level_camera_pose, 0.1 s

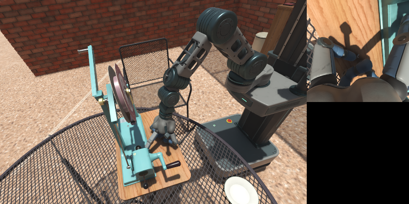R -24 630 399, -18 97 -19, -72 0 69, 17, tips 0 -20 127, 126 0 136, 0 15 129, 23 0 98. Camera 633, -7 67 74, 99 10 0
R494658350482597481428500569017t500500500i500500500m500500500r500500500

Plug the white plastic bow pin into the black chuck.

R494658350483597481428500569013i500500499m500496501
